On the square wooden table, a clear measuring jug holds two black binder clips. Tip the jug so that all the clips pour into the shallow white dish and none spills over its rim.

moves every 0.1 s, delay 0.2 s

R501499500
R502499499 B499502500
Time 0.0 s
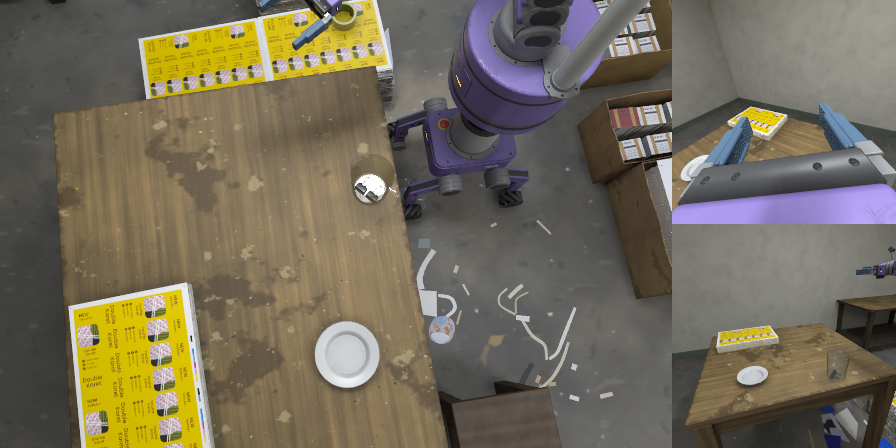C577 R469754411424508435435489575094e558721485

R502499499 B496508500
B492517500
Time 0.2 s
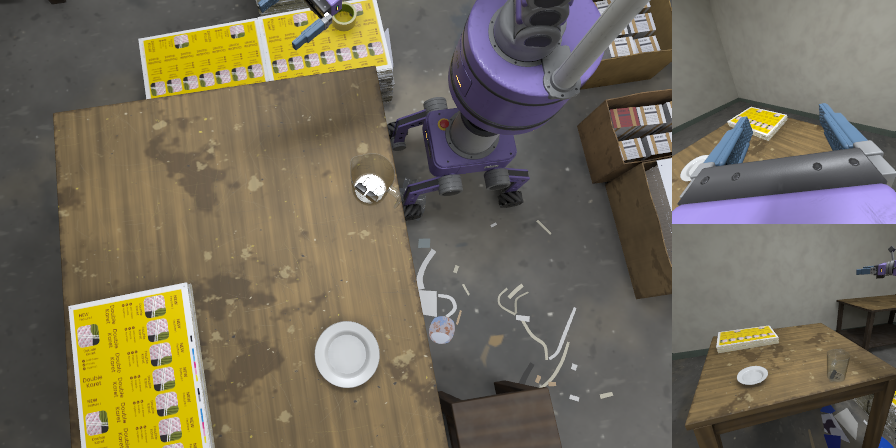C577 R469754411424508435435490575094e558721485

B488526500
B485533500
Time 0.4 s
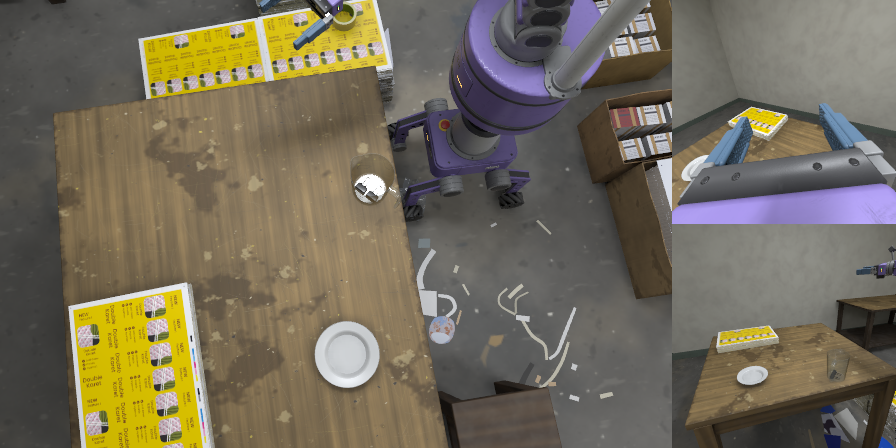C577 R471754410424508435435490575094e560721482

B482540500
B479546500
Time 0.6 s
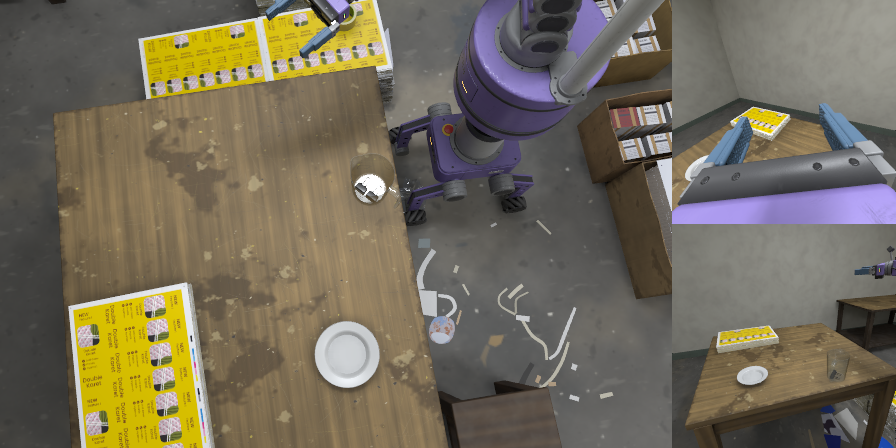C577 R475754402425508435434490575094e564721475

B476552500
B474556500
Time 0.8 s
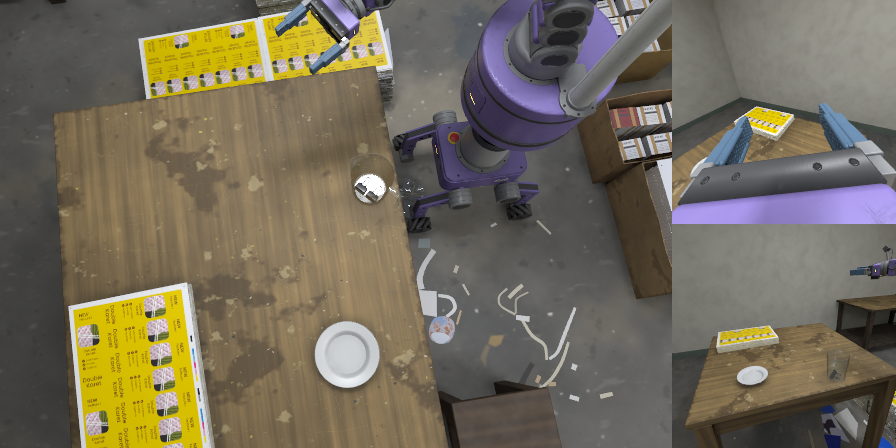C577 R481754392425508435434490575094e570721466

B472559501
B471562501
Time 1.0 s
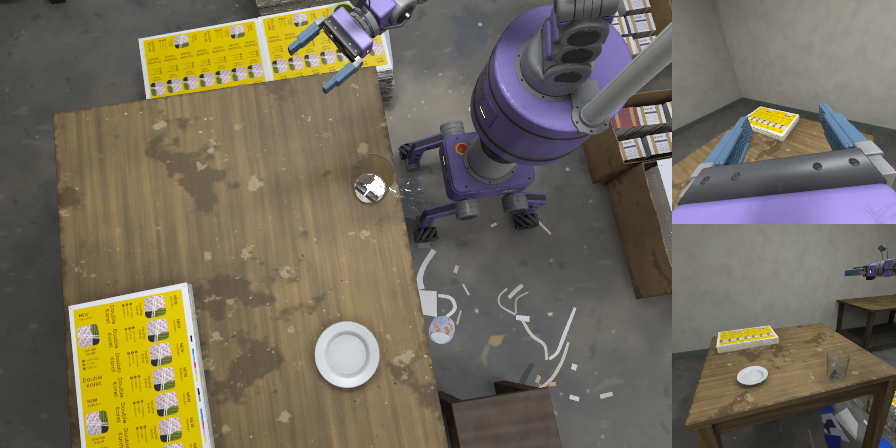C577 R488754381425508435434490575094e577721455

B470563500
B470563500
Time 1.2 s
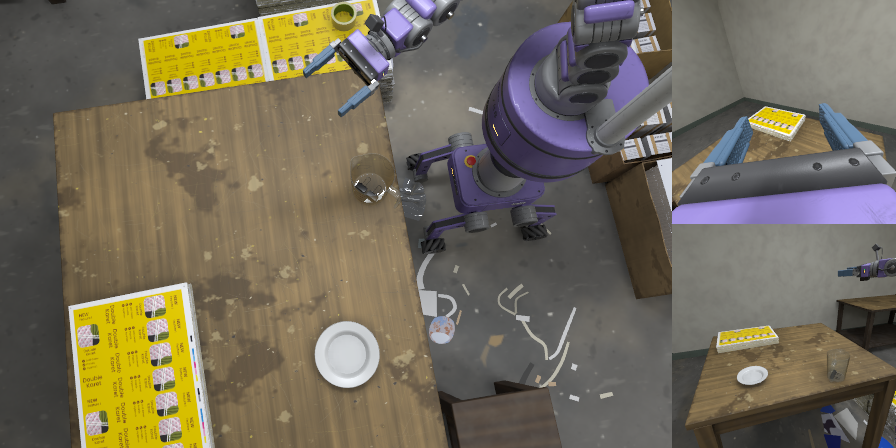C577 R496754368425508435434490575094e585721442

B471563500
B472560500
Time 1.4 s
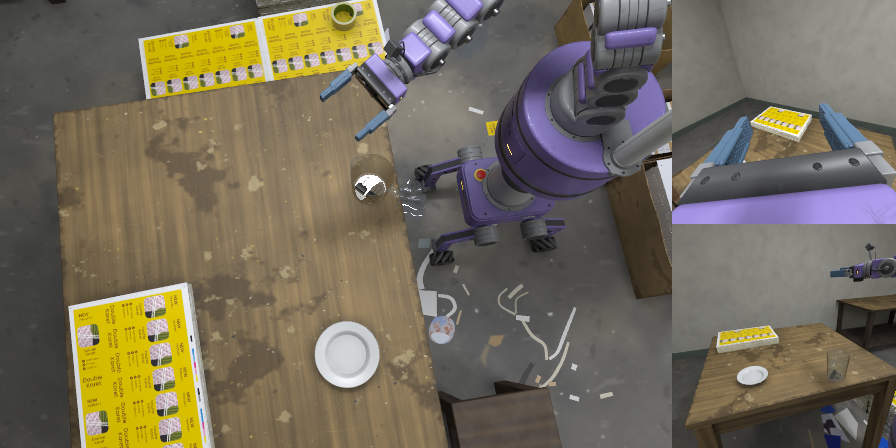C577 R505754355425508435434490575094e593721430

B473557500
B475553500
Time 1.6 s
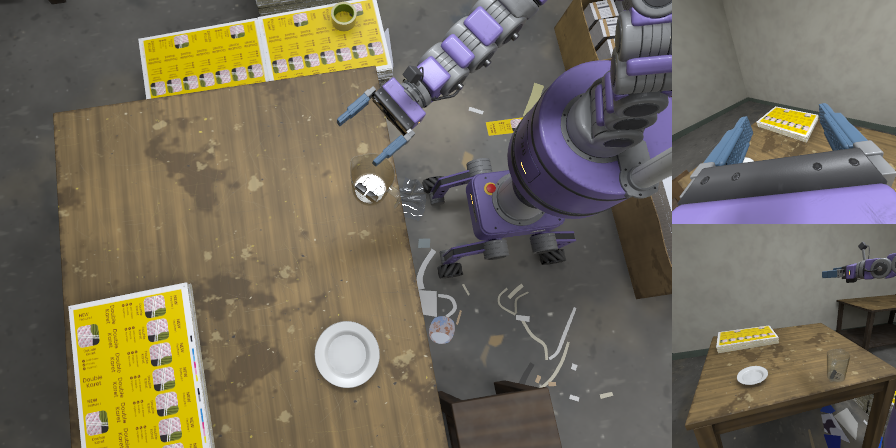C577 R512754343425508435434490575094e601721418

B478548500
B481542501
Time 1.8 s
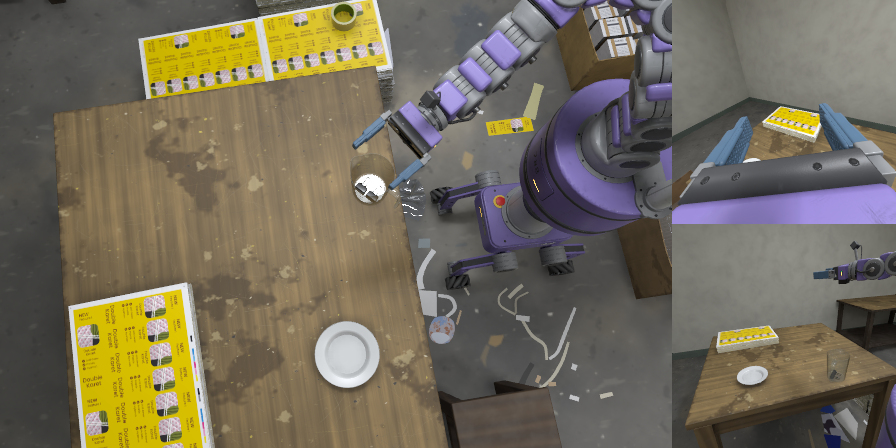C577 R520754332424508435434489575094e608721407

B484535501
B487528500
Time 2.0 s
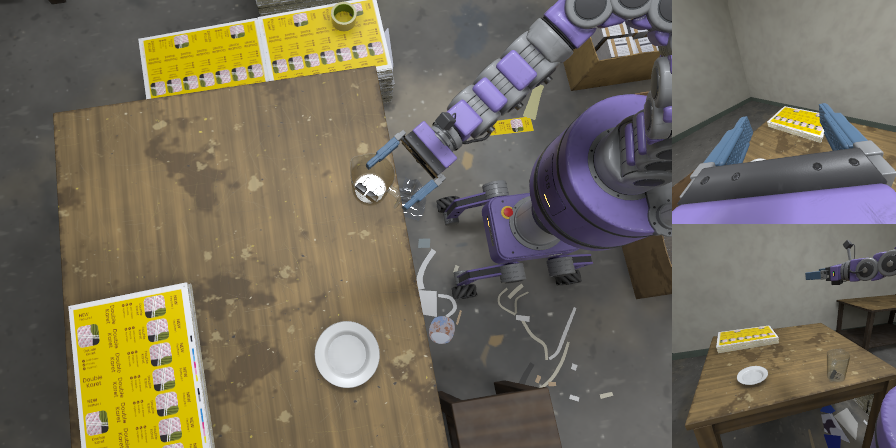C577 R525754322425508435434489575094e613721398

B491519500
B495511500
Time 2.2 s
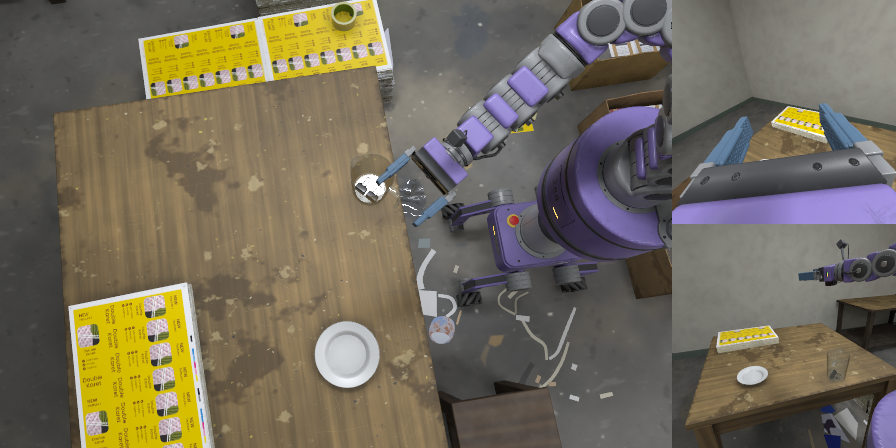C577 R529754316425508435434489575094e617721392

hold
hold
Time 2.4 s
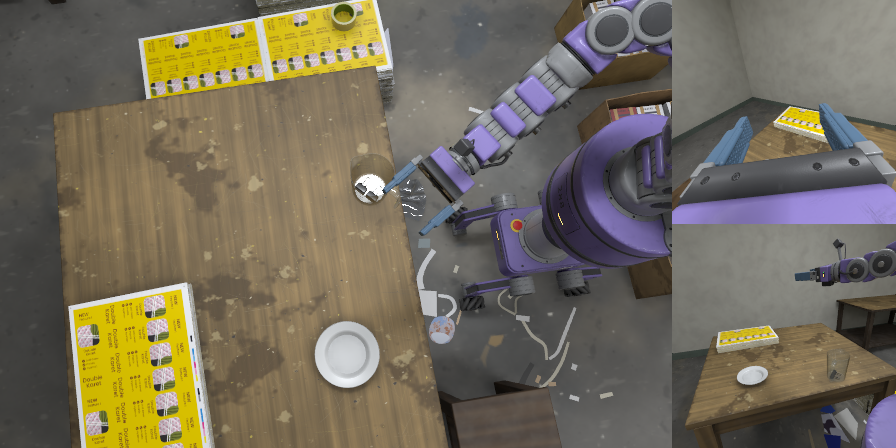C577 R531754314425508435434489575094e619721390

hold
hold
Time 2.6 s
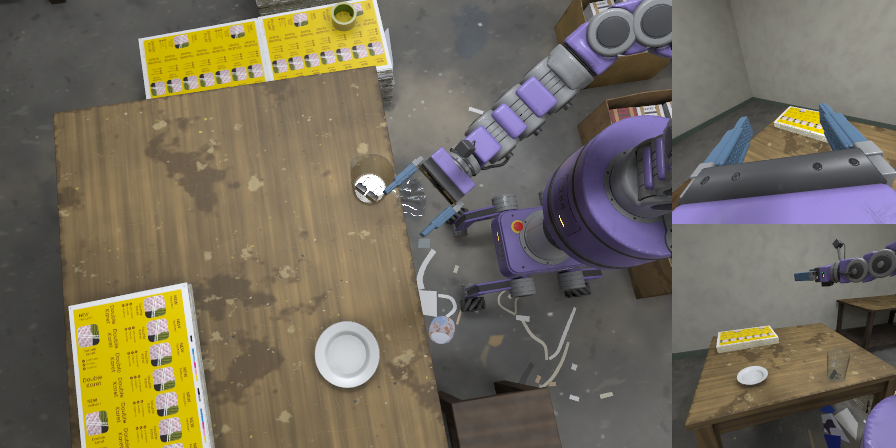C577 R530754315425508435434490575094e619721390

hold
R505509505502499498493
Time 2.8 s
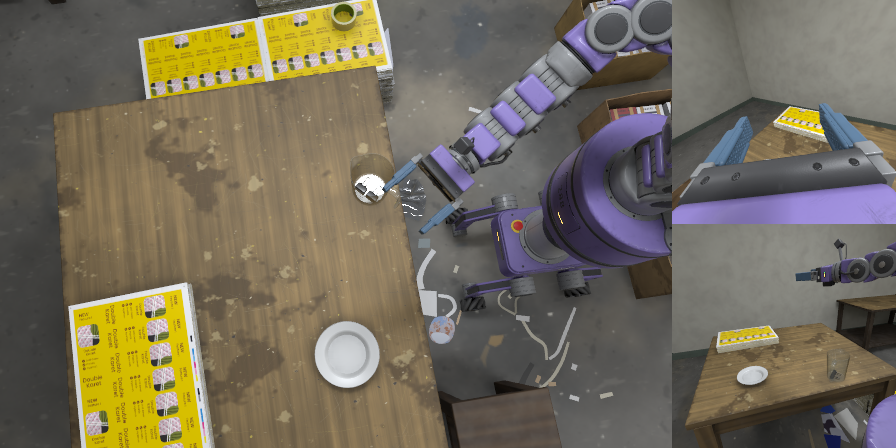C577 R530754315425508435434490575094e619721390

R508522514503499496485
R511533522504499494500
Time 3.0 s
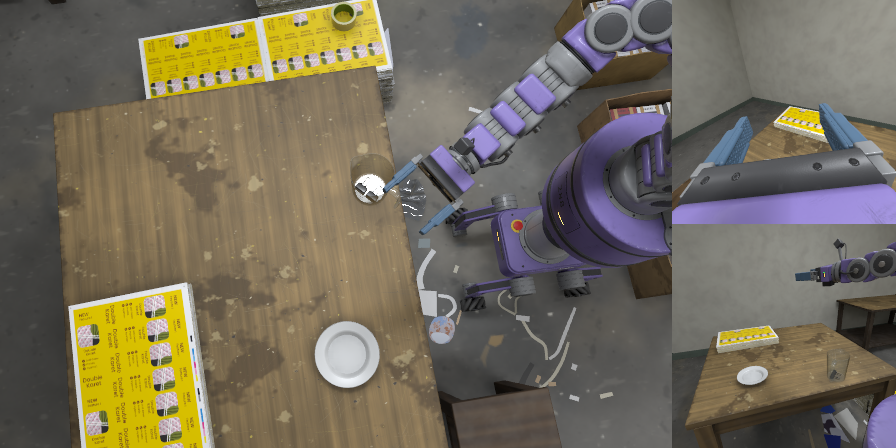C577 R531756316425510434434490574094e619721390

R513539526505498493488
R515543528506497492500
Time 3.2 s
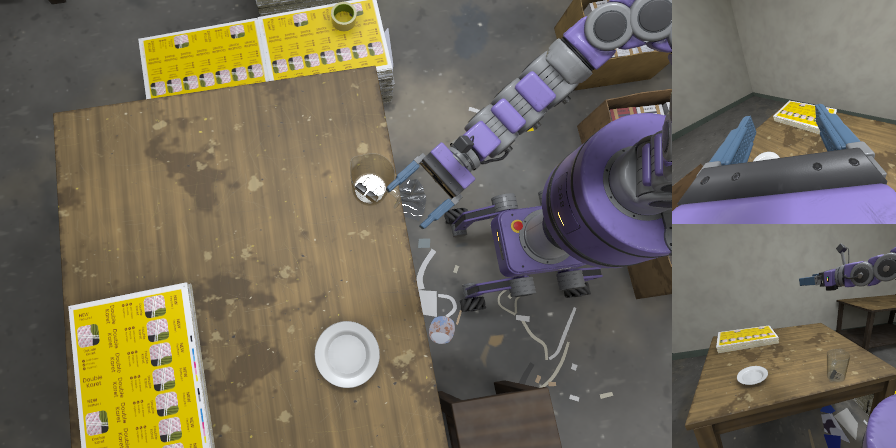C577 R533763320426514434433490574079e620722393

R515545528507497492493e494496507
R515546528507497492500e491498506
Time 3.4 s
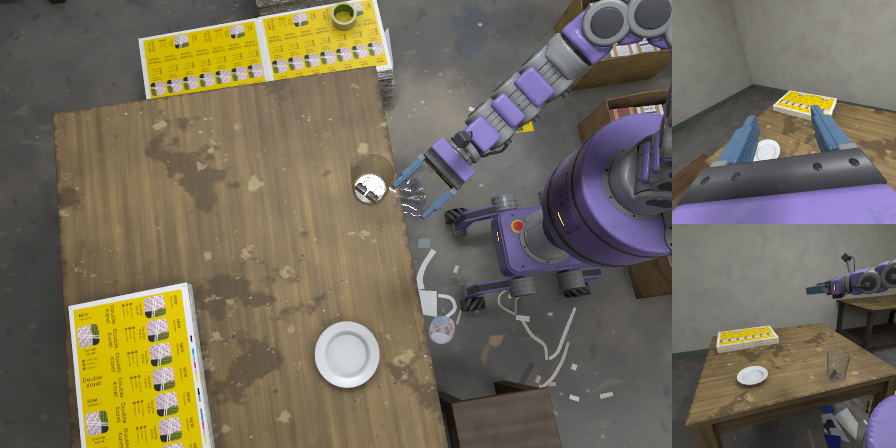C577 R536773326428521434431491572072e620722396

R515547528507498491492e490503507
R515546527507498492500e490506508
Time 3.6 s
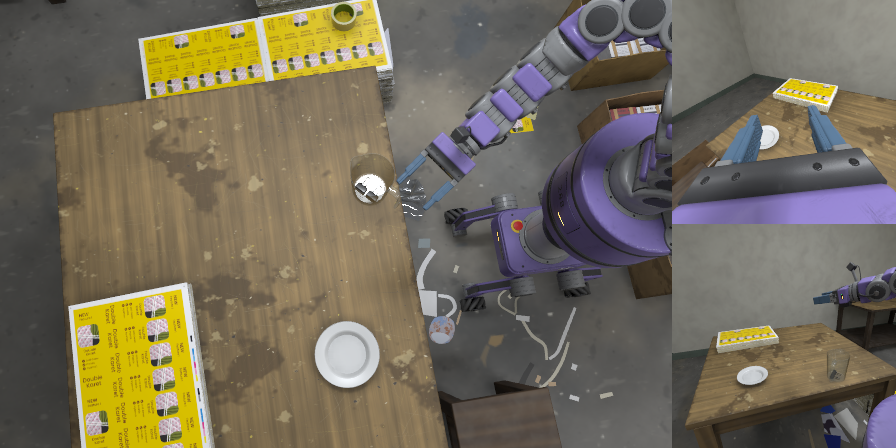C577 R539783332431529434429492570065e618722397

R515546526507497492493
R514548526507497491500
